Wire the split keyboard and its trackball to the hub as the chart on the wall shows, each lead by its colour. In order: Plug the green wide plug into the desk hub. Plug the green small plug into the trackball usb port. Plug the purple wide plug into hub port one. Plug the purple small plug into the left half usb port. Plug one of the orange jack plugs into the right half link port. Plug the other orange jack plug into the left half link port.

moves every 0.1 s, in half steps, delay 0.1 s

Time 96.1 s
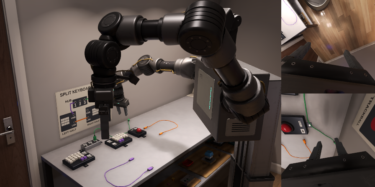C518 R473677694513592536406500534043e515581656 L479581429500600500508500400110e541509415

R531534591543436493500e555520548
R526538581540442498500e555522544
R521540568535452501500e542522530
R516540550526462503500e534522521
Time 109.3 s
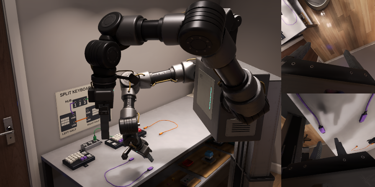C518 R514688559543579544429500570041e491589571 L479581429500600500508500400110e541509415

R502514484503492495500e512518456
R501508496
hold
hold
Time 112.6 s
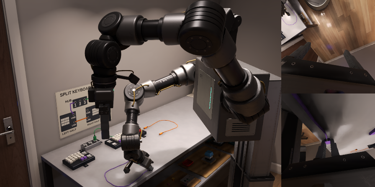C518 R516700558544576548426500568016e495599563 L479581429500600500508500400110e541509415

R500466500
R499460502
R499468502
hold
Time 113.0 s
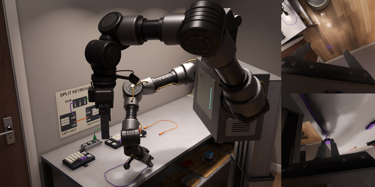C518 R516693558543576548426500568016e493594565 L479581429500600500508500400110e541509415

hold
hold
R493498502498504501500
R485494508495508505500
R471490517491516512500
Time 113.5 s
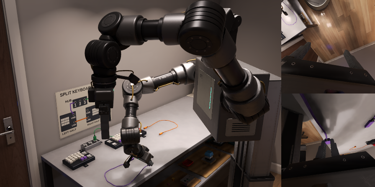C518 R515692558544576547427500568016e493593566 L479581429500600500508500400110e541509415

R456488523485522517500
R438484531479530523500
R421482539478538529500
R406482547476544537500
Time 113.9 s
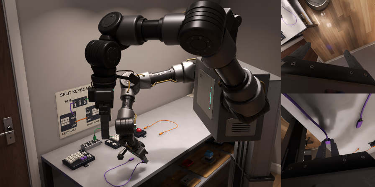C518 R505690563540586531440499580016e488586588 L479581429500600500508500400110e541509415

R397482551476548543500
R392484556479550546500
R389484557483550549500e524472618
R389488559488550551500
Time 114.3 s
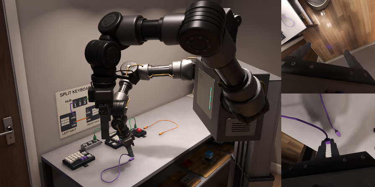C518 R485687573520598507469500595016e491579615 L479581429500600500508500400110e541509415

R386488561492550552500
R388492563497550551500
R387492565501550552500
R388494569507550552500
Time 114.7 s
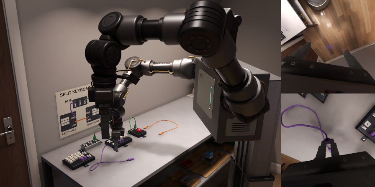C518 R463684585486599500503500600016e496579628 L479581429500600500508500400110e541509415

R390494570511550551500
R390496572515550552500e493518481
R390498572518550550500e486528461
R396504569523548546500
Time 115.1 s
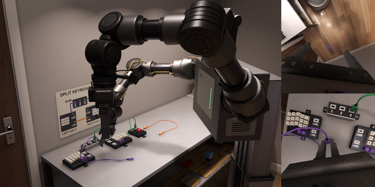C518 R443683597460591513532500595016e496581629 L479581429500600500508500400110e541509415

R406506564525544540500
R423510554524538533500
R440512544520530526500
R456514532516522519500
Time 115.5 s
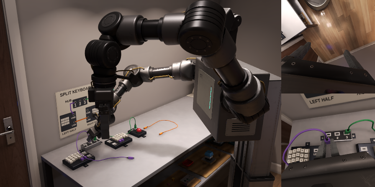C518 R423684611445572542561500579016e493592614 L479581429500600500508500400110e541509415

R471512521511514511500
R485510508507508506500
R496508501
hold
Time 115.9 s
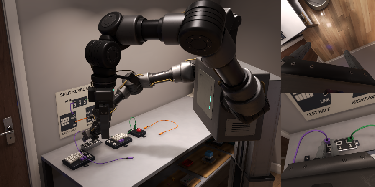C518 R418686615444565551568500573016e492597608 L479581429500600500508500400110e541509415

hold
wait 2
R500502500
hold
hold
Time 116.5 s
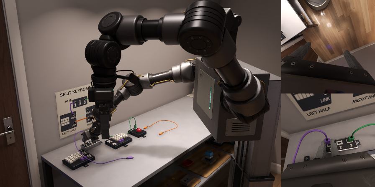C518 R418687614444565552568500573016e492598607 L479581429500600500508500400110e541509415

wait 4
R502502501501500502500
R502508501
R504512501
R502514501
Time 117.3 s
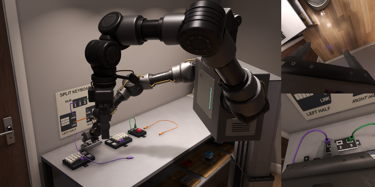C518 R418688614443564552568501573016e493599607 L479581429500600500508500400110e541509415

R500514500
R500516500
R501520498
R500526500
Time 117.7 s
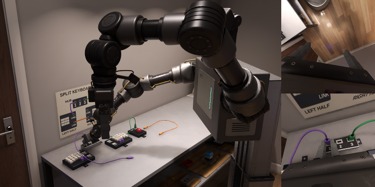C518 R418690614443564552568501573016e493602606 L479581429500600500508500400110e541509415

R500528500
R500530500
R500524500499500498500
hold
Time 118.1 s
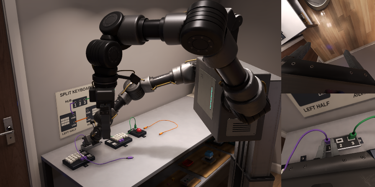C518 R418692614442562553568501573016e494604604 L480581429500600500508500400110e541509415

hold
hold
R501518502
R501514502
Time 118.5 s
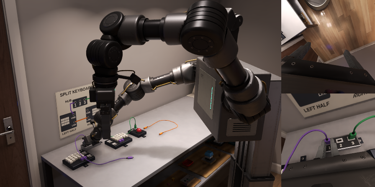C518 R418692614442562553568501573016e494604604 L480581429500600500508500400110e541509415

R500508500
R500502500
R500498500
R500496500
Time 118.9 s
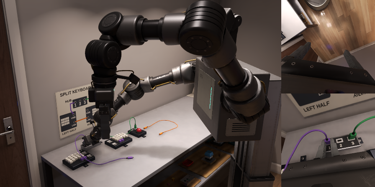C518 R418692614443563553568500573016e493603605 L479581429500600500508500400110e541509415

R502494501
hold
hold
hold
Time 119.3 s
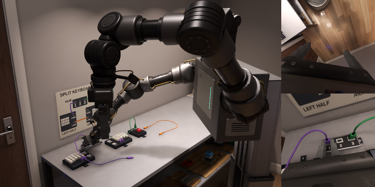C518 R418692614444564552568500573016e493603606 L479581429500600500508500400110e541509415

R500494500502500501510
R500494500502500501509
hold
R502502499
R502502499
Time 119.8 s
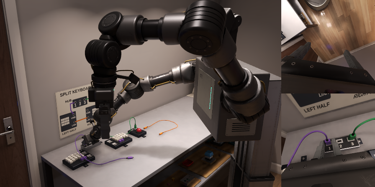C518 R418691615443564553568500573025e493602605 L479581429500600500508500400110e541509415

R505498497
R510488492498500499500
R516482486498498499500
R527478478493494494500
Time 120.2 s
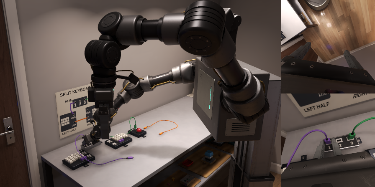C518 R419691614443564552568500573025e493601606 L479581429500600500508500400110e541509415

R538476473489490487500
R548474469483486479503
R559480466477480471500
R566484464473474464506
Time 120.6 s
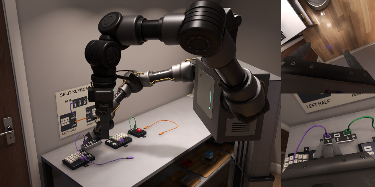C518 R426686609445571544563500577025e493594614 L479581429500600500508500400110e541509415

R572488463470470457500
R574492462471468453506
R576496463472468449500
R576500463475466448504
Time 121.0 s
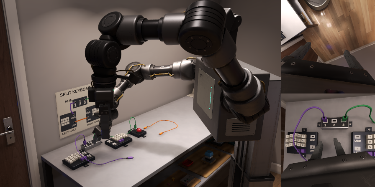C518 R441683601464592518545500589037e497584629 L479581429500600500508500400110e541509415

R578500465477466446500
R581502468482466445500
R581502468484468444500
R581504468488468443500
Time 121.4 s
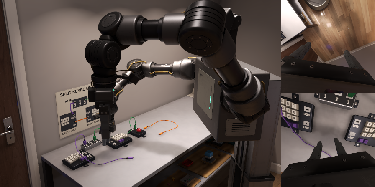C518 R454684596492600502527500596041e497582630 L479581429500600500508500400110e541509415

R581506470490468444500
R582508472495468443500
R581510476497468443500
R575512477500470446500
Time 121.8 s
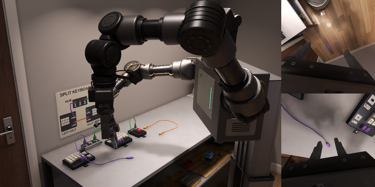C518 R472685590534594500503499600041e492586614 L479581429500600500508500400110e541509415

R565518480502472453500e482532375
R552520483504478464500e489532387
R536518491503484474500e497530410
R524516494503490482500e503534435
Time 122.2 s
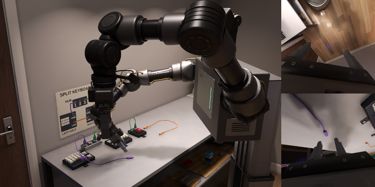C518 R483688587557582508486500599041e489590597 L479581429500600500508500400110e541509415

R513514497
R504508499
hold
hold
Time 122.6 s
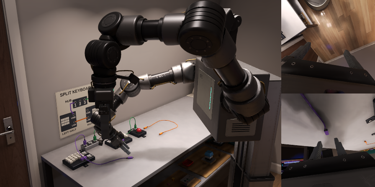C518 R486690586563577512482500598041e490595589 L479581429500600500508500400110e541509415

hold
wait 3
R502508501501500498496
R504516501499500498487
R508528500
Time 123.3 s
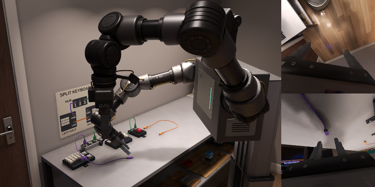C518 R486691586563577512482500598041e490596588 L479581429500600500508500400110e541509415

R508534500500498500495
R508536500
R504532499e512536480
R502522501e512534485
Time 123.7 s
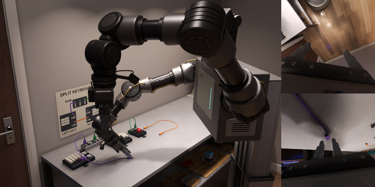C518 R488698586564576512481500598026e492603585 L479581429500600500508500400110e541509415

R502514501e510526486
Re506514493
hold
hold
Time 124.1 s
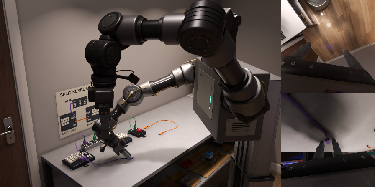C518 R488700586564576512481500598026e494606583 L479581429500600500508500400110e541509415

hold
R500500500500500500474
hold
hold
hold
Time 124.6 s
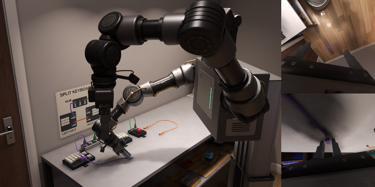C518 R488700586564576512481500598017e494607583 L479581429500600500508500400110e541509415

hold
hold
R500496500
R500484500e492480512
R500472500e485460525
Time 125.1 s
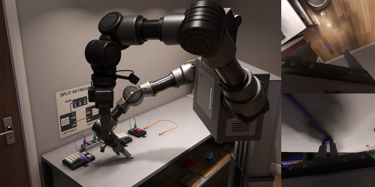C518 R488700586564576512481500598012e494606583 L479581429500600500508500400110e541509415

R500464500
R500464500
R500474500
hold
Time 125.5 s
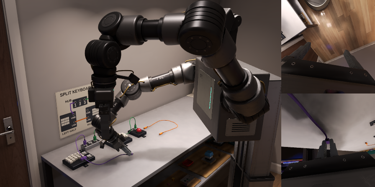C518 R488693586563576512481500598012e491599588 L479581429500600500508500400110e541509415

hold
R500500500
hold
R498498501499502502500
R492492500498504506500
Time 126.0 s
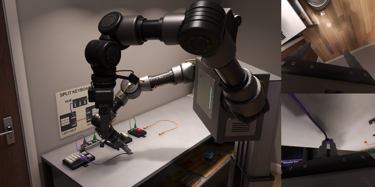C518 R488693586564576512481500598012e491597589 L479581429500600500508500400110e541509415

R481486501499508512500
R471478500497512520500
R456472501497518528500
R442468499496522538500
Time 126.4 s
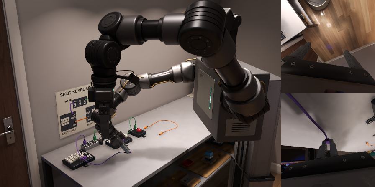C518 R484690586557582507487500599012e490591600 L479581429500600500508500400110e541509415

R430468500498526547500
R419468501500530554500
R412472503503534557500
R410476503505534557500
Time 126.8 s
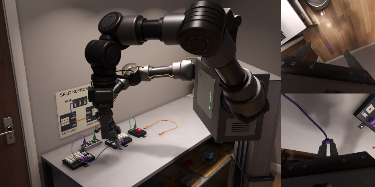C518 R470684586528596499506500600012e492582618 L479581429500600500508500400110e541509415

R412482505510534556500
R411486507512534555500
R412492510516532554500
R412496511520532555500
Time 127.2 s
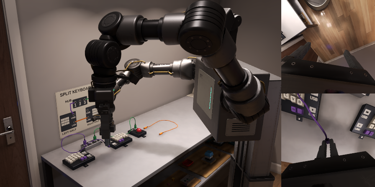C518 R455680586496600501526500597012e494580624 L479581429500600500508500400110e541509415

R416502513525532554500e486514459
R416508513527534553500e480522435
R419514516528532549500
R424520515529530545500
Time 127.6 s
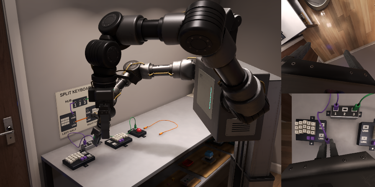C518 R435680589460589523550500587012e491585613 L479581429500600500508500400110e541509415

R434526513529526539500
R447528511527522532500
R462528509522518525500
R476524506516512517500
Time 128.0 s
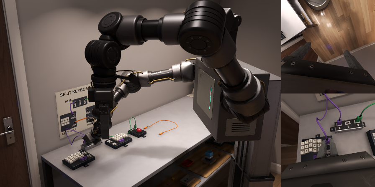C518 R424684591446573543563501578012e490594599 L479581429500600500508500400110e541509415

R487520503512508509500
R493514502
hold
hold
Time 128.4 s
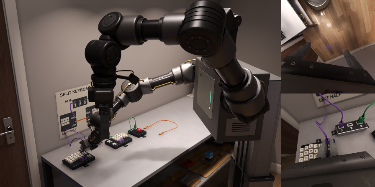C518 R420688592444564552568500573012e492602589 L479581429500600500508500400110e541509415

hold
hold
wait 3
R502504501
R505508503499500502500
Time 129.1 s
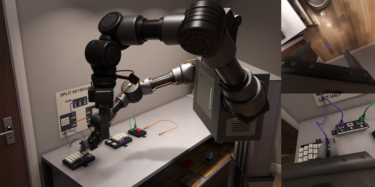C518 R420688592444564552568500574012e492602589 L479581429500600500508500400110e541509415

R505512503
R505512503
R504514501502500501500
R502516501
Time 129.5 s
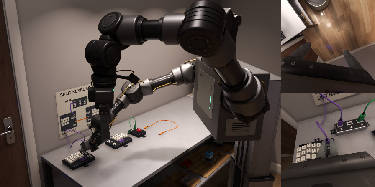C518 R421691593443564552568501573012e492603589 L479581429500600500508500400110e541509415

R500518500
R500522500
R500528500
R500530500
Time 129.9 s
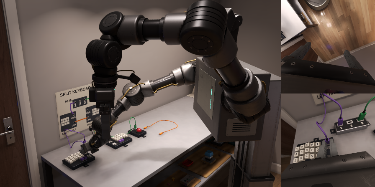C518 R421693592442562553568500573012e494607587 L480581429500600500508500400110e541509415

hold
hold
hold
R500520500
R500516500
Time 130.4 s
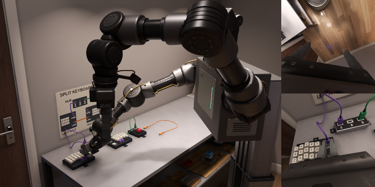C518 R421693592442561554568500573012e494607586 L480581429500600500508500400110e541509415

R500510500
R502504501
R502500501
R502496501
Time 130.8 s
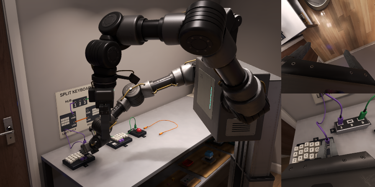C518 R421693592443563553568500573012e493607587 L479581429500600500508500400110e541509415

hold
hold
R500496500500500500510
R500496500500500500509
hold
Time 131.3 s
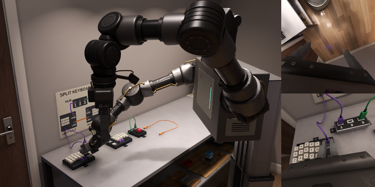C518 R421693593443564552568500574012e493606588 L479581429500600500508500400110e541509415

hold
R502500499
R503498497
R508494494
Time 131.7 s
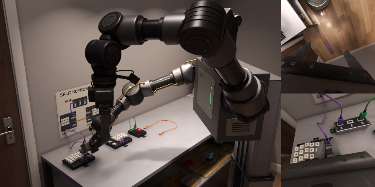C518 R421693593443564552568500574021e493605588 L479581429500600500508500400110e541509415

R513482491500502500500
R521474493499504498500
R531458500495506495500
R541446511492510492500e487448542
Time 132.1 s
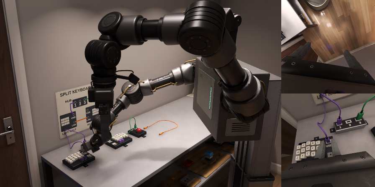C518 R423690591444564553568500573021e492603589 L479581429500600500508500400110e541509415

R552432531487518488500e488436561
R561428550481526485503e492426575
R572426571474532481500e498406591
R579432583471538478504e506386595
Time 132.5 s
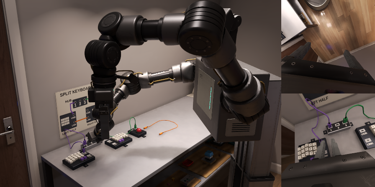C518 R432678596454572552576501566024e490591601 L479581429500600500508500400110e541509415

R589442592465542476500e519390607
R594452596463544477506e540414627
R596462596458544480500e562442647
R596470598457546482505e579468652
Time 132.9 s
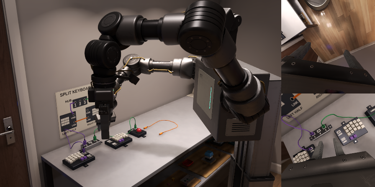C518 R451665615480589541591501541034e497569629 L479581429500600500508500400110e541509415

R594478598454546486500
R594484598453546489503
R594492598452546493500
R592500595454546496500
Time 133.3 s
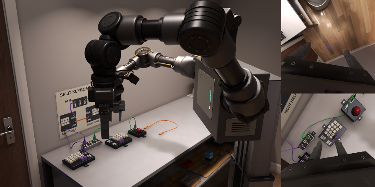C518 R468661634497599516599501511042e517568658 L479581429500600500508500400110e541509415

R590508595452546500500
R585516593453544504500
R583524593454544508500
R581530592457544513500
